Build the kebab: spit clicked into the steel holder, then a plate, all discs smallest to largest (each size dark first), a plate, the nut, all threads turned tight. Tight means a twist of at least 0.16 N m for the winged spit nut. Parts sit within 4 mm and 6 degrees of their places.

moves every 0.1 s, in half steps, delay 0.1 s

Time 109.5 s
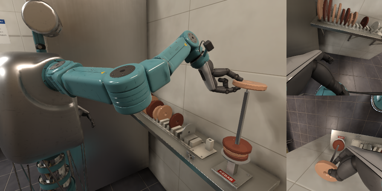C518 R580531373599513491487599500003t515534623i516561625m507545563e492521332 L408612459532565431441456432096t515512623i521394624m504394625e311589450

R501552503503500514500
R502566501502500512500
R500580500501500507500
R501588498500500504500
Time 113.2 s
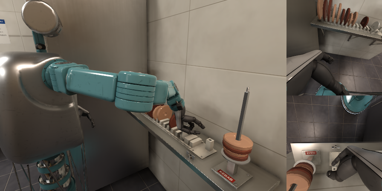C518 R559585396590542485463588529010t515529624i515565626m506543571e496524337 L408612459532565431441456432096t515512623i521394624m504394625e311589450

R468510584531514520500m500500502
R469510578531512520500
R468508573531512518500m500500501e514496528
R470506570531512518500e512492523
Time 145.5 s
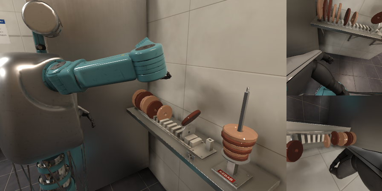C518 R536536449590540518459564565000t515543622i517551622m507545562e505509357 L408612459532565431441456432096t515512623i521394624m504394625e311590451

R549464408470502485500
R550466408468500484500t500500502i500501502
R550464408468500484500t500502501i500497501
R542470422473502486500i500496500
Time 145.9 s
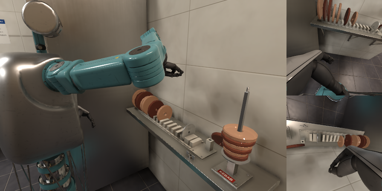C518 R547528430594532511467580549000t515541624i516555625m506543574e501510348 L408612459532565431441456432096t515512623i521394624m504394625e311590451

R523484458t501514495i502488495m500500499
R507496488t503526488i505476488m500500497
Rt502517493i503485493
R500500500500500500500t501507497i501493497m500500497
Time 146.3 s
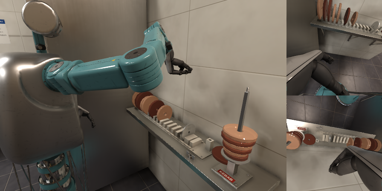C518 R552524419596528507472587539000t514543624i517552625m506543573e500511345 L408612459532565431441456432096t515512623i521394624m504394625e311590451

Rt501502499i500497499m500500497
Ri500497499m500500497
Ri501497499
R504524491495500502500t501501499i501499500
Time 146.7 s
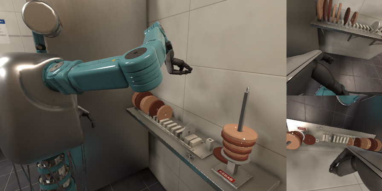C518 R552524419596528507472587539000t514542624i516553626m506543569e500511345 L408612459532565431441456432096t515512623i521394624m504394625e311590451

R510562476489500504500t501492500i500507501m500500502
R515590465486500507500t501484500i499514501m500500505
R516596463484498506500t500483500i498516500m500500506
R516596463484498506500t500488500i498511500m500500503
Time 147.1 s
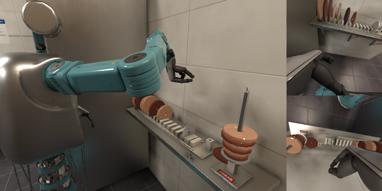C518 R554535415595531505469589534000t515536624i517559626m506543570e499515342 L408612459532565431441456432096t515512623i521394624m504394625e311590451

R516596463483500508500m500500502
R517594461483500508500
R516594463483498508500
R514596462484498506500
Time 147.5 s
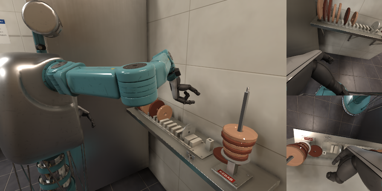C518 R557556407593536502464591523017t515524624i515570626m506543574e497520338 L408612459532565431441456432096t515512623i521394624m504394625e311590451

R514596462484500506500t500501500
R514596462485500509500
R516594463485500509500
R518592464484500506500
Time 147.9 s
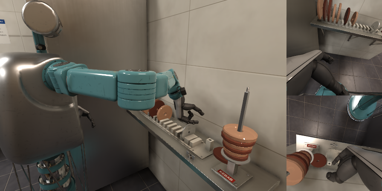C518 R560576399591541498459591512016t515525624i515570626m506543575e497523338 L408612459532565431441456432096t515512623i521394624m504394625e311590451

R519590467484498506500e514504519
R520582474489498506500e514502523
R526572481492500503500
R529566484495500502500
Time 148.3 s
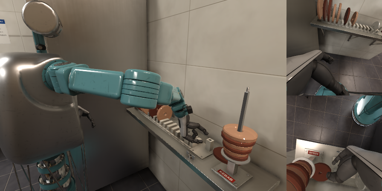C518 R565595392589545494455589502016t515525624i515570626m506543575e499524342 L408612459532565431441456432096t515512623i521394624m504394625e311590451

R531558489497500503500
R531548494
R531544498
R531542498
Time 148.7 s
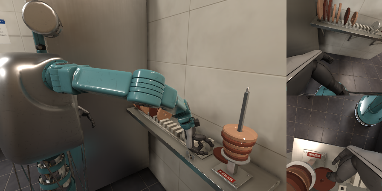C518 R571608389588546492454589500016t515525624i515570626m506543575e503527350 L408612459532565431441456432096t515512623i521394624m504394625e311590450

R532542496
R525532498
hold
hold
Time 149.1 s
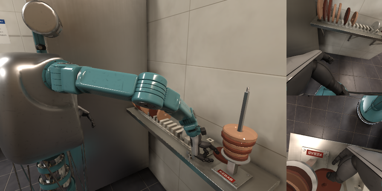C518 R577617389588546493454589500016t515525624i515570626m506543575e505530357 L408612459532565431441456432096t515512623i521394624m504394625e311590451

hold
R500500500
R502502501
R509504504
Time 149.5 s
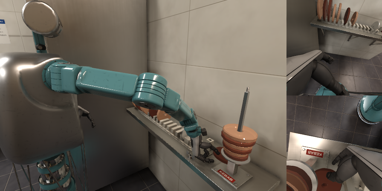C518 R578617389588546493454589500016t515525624i515570626m506543575e505530357 L408612459532565431441456432096t515512623i521394624m504394625e311590451

R518506508
R520506509
R519504506
R517500507
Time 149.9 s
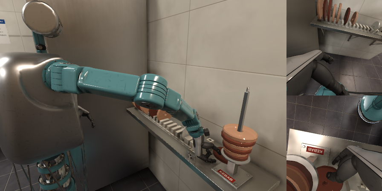C518 R581618390588546493454589500016t515525624i515570626m506543575e506532361 L408612459532565431441456432096t515512623i521394624m504394625e311590451

R517498507
R517500507
R515500506
R513500506499500497500i500499499
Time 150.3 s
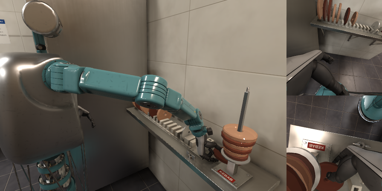C518 R585618391588546493454589500016t515525624i515570626m506543575e507533364 L408612459532565431441456432096t515512623i521394624m504394625e311590451

R511498505498498495500
R506496502496498489500
R499494502495498487500i500498499
R497492501494500484500
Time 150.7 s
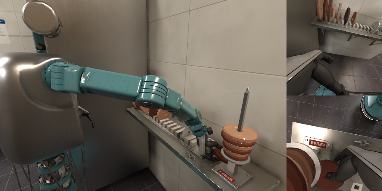C518 R586617392591541493458591497016t515525624i515570626m506543575e507534366 L408612459532565431441456432096t515512623i521394624m504394625e311590451

R497492501494500484500i500497499
R497492501494498484500
R497492501494498484500
Ri500497500
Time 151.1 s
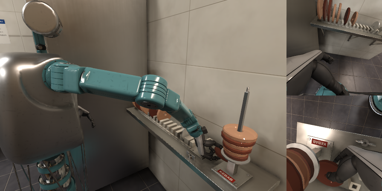C518 R586615393595530492469595493016t515525624i515569625m506543575e507533365 L408612459532565431441456432096t515512623i521394624m504394625e311590451

hold
R499500502
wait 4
R499498502
Ri500497500
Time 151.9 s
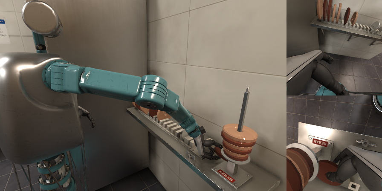C518 R586615393596528492472596492015t515525624i515569625m506543575e507533365 L408612459532565431441456432096t515512623i521394624m504394625e311590451

hold
R500500500
hold
Ri500497499
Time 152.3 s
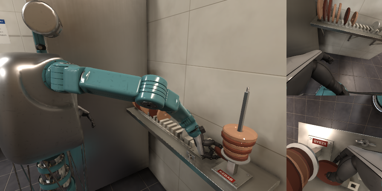C518 R586615393596528492472596492015t515525624i515568626m506543575e507533365 L408612459532565431441456432096t515512623i521394624m504394625e311590451

Rt500504500i500499500
Ri500501500
Rt500504500
Rt500504500
Rt500504500
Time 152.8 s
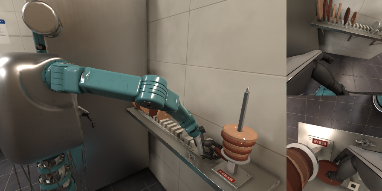C518 R586615393596528492472596492012t515529624i515570626m506543575e507533365 L408612459532565431441456432096t515512623i521394624m504394625e311590451

Ri500499500
Rt500503500
Rt500503500
Rt500503500i500499500
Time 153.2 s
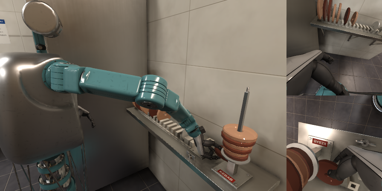C518 R586615393596528492472596492009t515533624i515570626m506543575e507533365 L408612459532565431441456432096t515512623i521394624m504394625e311590451

Rt500503500
Rt500503500
Rt500503500
Rt500503500
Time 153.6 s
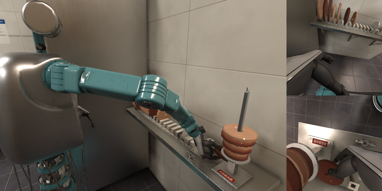C518 R586615393596528492472596492005t515536624i515571626m506543575e507533365 L408612459532565431441456432096t515512623i521394624m504394625e311590451

Rt500503500
Rt500503500
Rt500503500
Rt500503500
Rt499501500i500497499
